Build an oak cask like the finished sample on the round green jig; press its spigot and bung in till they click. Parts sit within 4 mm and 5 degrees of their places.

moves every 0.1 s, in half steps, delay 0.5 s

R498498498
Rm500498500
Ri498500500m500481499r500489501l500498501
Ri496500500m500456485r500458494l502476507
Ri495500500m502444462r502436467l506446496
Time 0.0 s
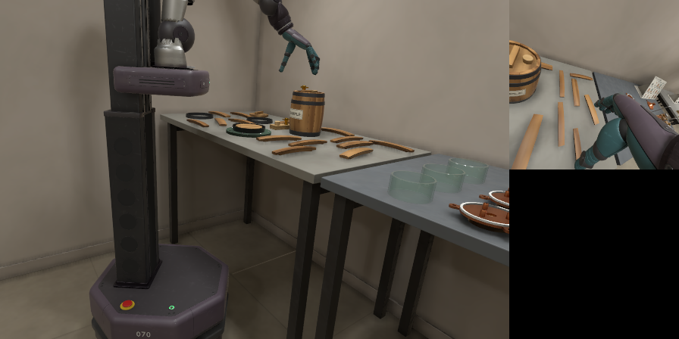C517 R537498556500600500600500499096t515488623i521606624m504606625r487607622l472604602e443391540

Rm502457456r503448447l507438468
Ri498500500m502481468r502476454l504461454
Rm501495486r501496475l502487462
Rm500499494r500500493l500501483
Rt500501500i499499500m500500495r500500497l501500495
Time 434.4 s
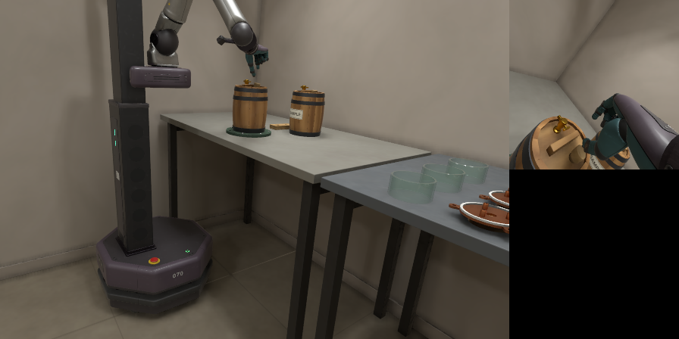C517 R500501606517583553526444579025t515519624i515574625m506543574r490541565l479540559e443404590

hold
hold
R498500502
R497500504
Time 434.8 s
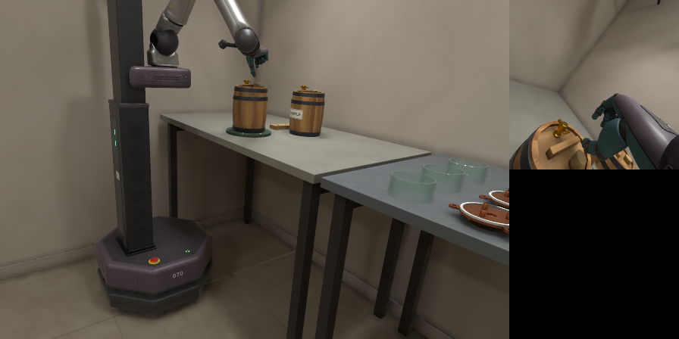C517 R500500606515579560520438576025t515519624i515574625m506543574r490540566l479539560e447408586

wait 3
Ri500501500
Rt515505501i500511500m500500505r500500501
Rt541527493i500533495m499511532r499500516l500500504
Rt552548477i506552484m497554551r496526548l496508530
Rt538564461i508555474m498599529r492577548l487543544
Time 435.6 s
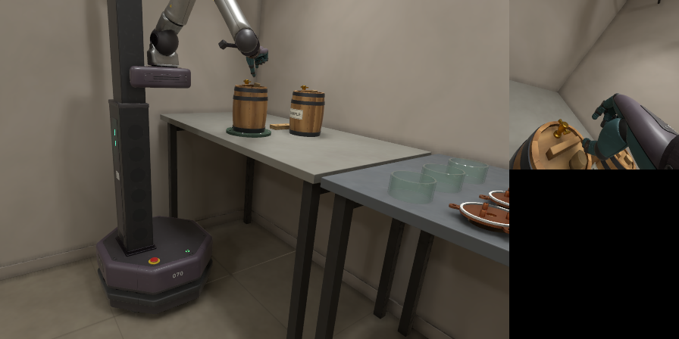C517 R500501607515579560520438576025t515519624i515574625m506543574r490540566l479539560e447408586

Rt502564454i509534480m500599496r493598518l480577524
Ri507514489r496577489l481571500
Rt489517488i504505495m501516488r500535482l494540487
Rt495503499i502495503m500496502r500512490l500514490
Rt502498502i499473512m500477513r501495503l502503498
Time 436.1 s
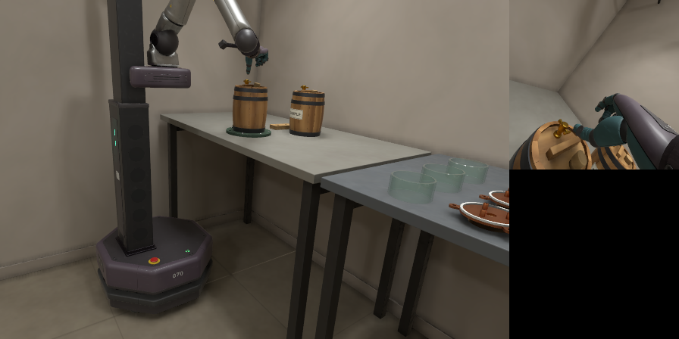C517 R500501607515579560520438576024t553540619i516605621m505554607r490540585l480539568e447408586

Rt502497502i497451510m500455512r502470512l504486507
Rt505495503i497452501m500445502r503448509l507464509
Rt503497502i498467492m500457493r503450498l507456501
Rt504497501r502469494l505469495
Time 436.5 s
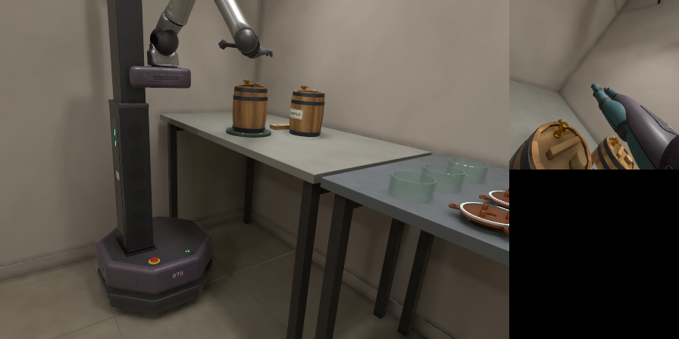C517 R500501607515579560520438576028t559602575i526640601m505651605r483638604l458615592e447408586

Rt502498501l502486495
Rr500495498l501495497
R498500500i500487493m500485492r501484490l502486491
R498506500
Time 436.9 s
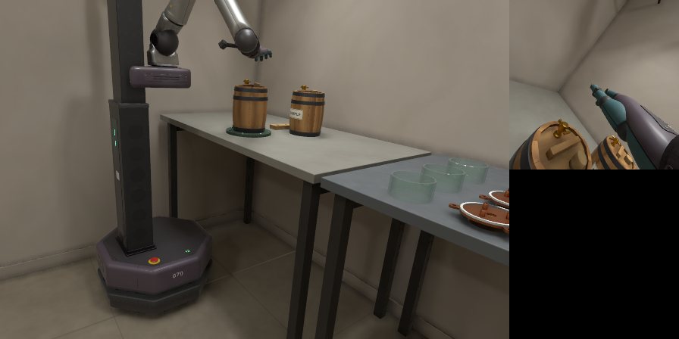C517 R500501607515579560520438576000t561599578i523595612m505606619r485611614l463602598e447408586

R498514500i500488492m500486492r501488492l501490493
R498518500i500490491m500489490r500489490l501492492
R498518502i500491491m500490490r500490490l501493491
R498518502i500492490m500491489r500492490l501494491
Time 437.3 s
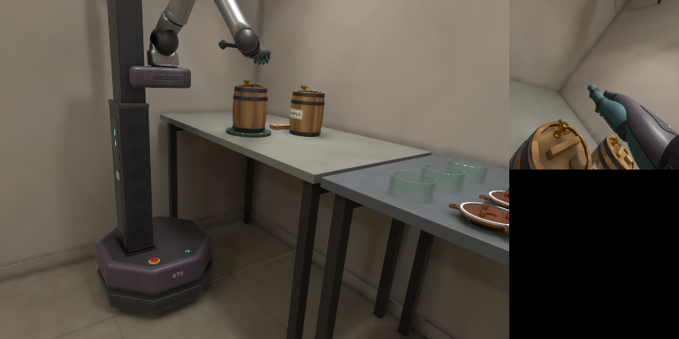C517 R500501607515579560520438576000t564596580i523580605m505584611r487580608l468571593e447408586

R498516502i500494490m500493489r500494489l500495491
R498516500i500494490m500494489r500494489l500496491
R498516500i499494490m500493488r500494489l500496491
R498516500i500494489m500493488r500494488l500496491
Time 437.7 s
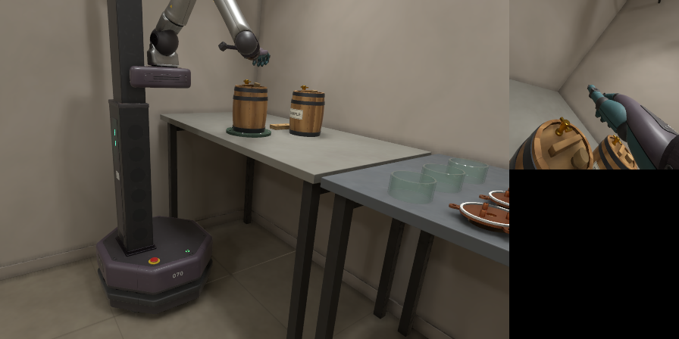C517 R500503607515579560520438576000t565595580i523565595m505567601r488563596l470557583e448409585

R498514502i500495489m501494488r500495488l500496491
R498514502i501500500m501500500r500500501l500500501
R498512502t498501499i500500499m500500499r501500500l500500501
R498512500t497502499i500500499m500500499r500500499l500501500
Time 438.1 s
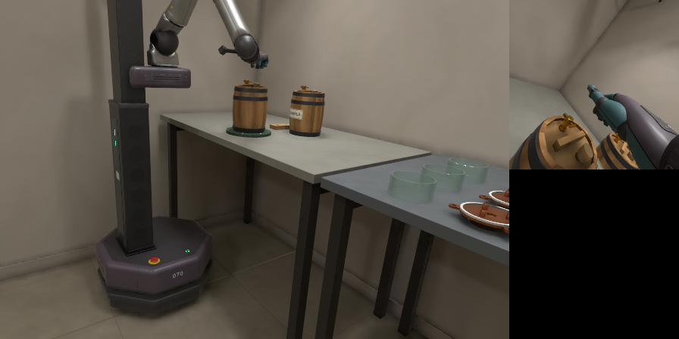C517 R500506607515579560520438576000t565595580i523556582m505556586r488553581l471549571e450411584

R500510500t496502499i500500498m499500498r500500498l500500499
R498510500t495502499i500500497m500500497r500500498l500500499
R498508500t495502499i500500497m500500496r500500497l500500499
R498508500t496502499r500500497
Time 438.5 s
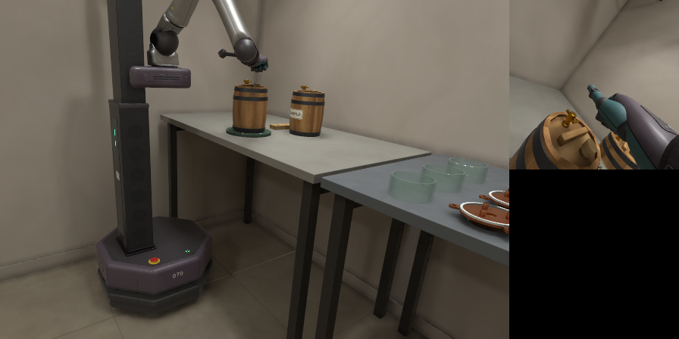C517 R500509607515579560520438576000t565595580i523550571m505549573r488546569l471545561e451413583

R498506500t496501499i500500496m500500496r500500496l500500498
R498506502i500500496m500500496r500500496l500500498
Rt498501500i500500496m500500496
R498502502i500500497m500500496r500500497l500500498
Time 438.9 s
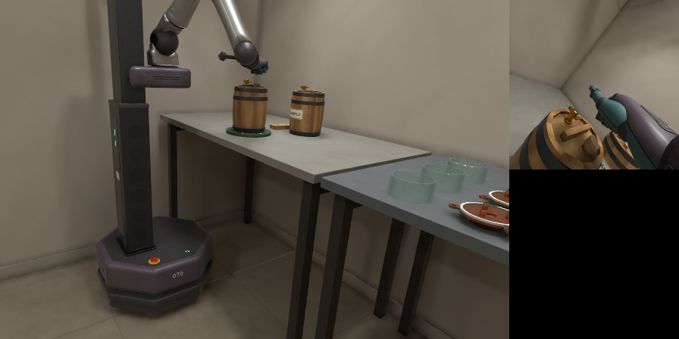C517 R500511607515579560520438576000t560598579i523550570m505550573r488547569l471546562e452414582

Ri500501497m500501496r500500497
Ri500501497m500501496r500501497l500500498
Ri500501497m500501496r500501497
Ri500501496m500501496r499501497l500500498
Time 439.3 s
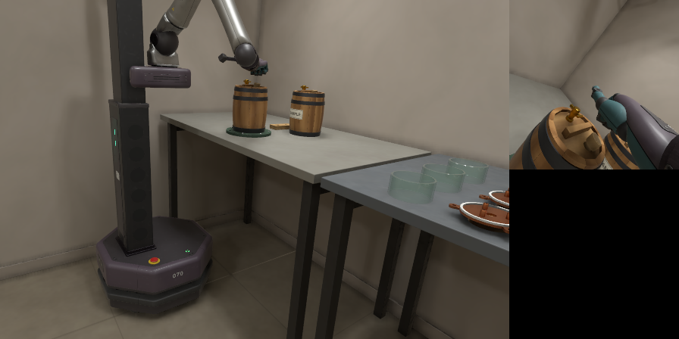C517 R500512607515579560520438576000t555599578i523550565m505550568r488547565l471546560e453415581

Rm500501496
Ri501501496m500501496r500501497
R498502500i501501496m500501496r500501497l500500498
R502512500m500501496r500501497
